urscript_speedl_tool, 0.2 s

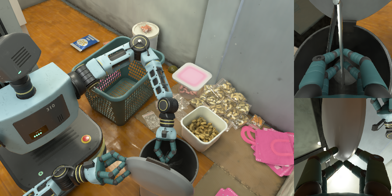R -62 726 343, 95 -29 8, -5 11 99, 29, tips 19 -18 130, 19 27 131, -19 8 127, -19 -8 127. L 87 895 452, -5 65 -76, -97 13 18, 0, tips 19 6 131, 19 -8 131, -19 -6 130, -19 7 131. Camera 1241, 1 75 66, 100 -2 0

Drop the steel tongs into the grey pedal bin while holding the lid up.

speedl(in_tool([0.000, 0.000, 0.000, 0.00, 0.00, 0.00]), a=5) # right
rq_move(222) # right
set_thumb([0.000, 0.000, 0.000]) # right
set_index([0.000, 0.000, 0.000]) # right
set_middle([0.000, 0.000, 0.000]) # right
set_ring([0.000, 0.000, 0.000]) # right
speedl(in_tool([-0.002, 0.001, 0.002, 0.00, 0.00, 0.00]), a=5) # left
rq_move(252) # left
set_thumb([0.000, 0.043, 0.012]) # left
set_index([0.000, -0.057, 0.021]) # left
set_middle([0.000, -0.056, 0.021]) # left
set_ring([0.000, 0.054, 0.017]) # left
